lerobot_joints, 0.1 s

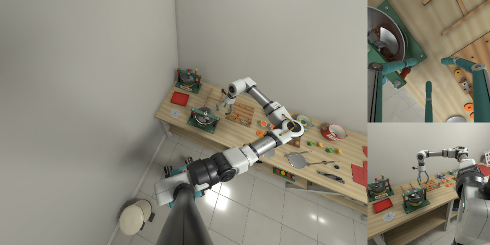R joints -27 95 24 97 -86 85 -64, 423 -504 985, 0 0 -100, -29 -96 0, 64, tips 0 -38 199, 34 19 200, -33 19 199. Torso joints 389. Camera 47 -32 1891, 38 -12 -92, -32 -95 -1
{"j1.pos": -26.9, "j2.pos": 95.4, "j3.pos": 23.8, "j4.pos": 96.5, "j5.pos": -86.1, "j6.pos": 84.8, "j7.pos": -64.3, "grip.pos": 37, "thumb_x.pos": 0.0, "thumb_y.pos": -38.1, "thumb_z.pos": 199.3, "index_x.pos": 33.8, "index_y.pos": 19.3, "index_z.pos": 199.6, "middle_x.pos": -33.1, "middle_y.pos": 19.1, "middle_z.pos": 199.5, "t1.pos": 389.4}

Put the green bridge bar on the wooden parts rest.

{"j1.pos": -29.3, "j2.pos": 103.1, "j3.pos": 28.3, "j4.pos": 101.6, "j5.pos": -79.7, "j6.pos": 84.9, "j7.pos": -76.4, "grip.pos": 37, "thumb_x.pos": 0.0, "thumb_y.pos": -38.2, "thumb_z.pos": 199.3, "index_x.pos": 34.0, "index_y.pos": 19.2, "index_z.pos": 199.8, "middle_x.pos": -33.3, "middle_y.pos": 19.1, "middle_z.pos": 199.5, "t1.pos": 389.9}
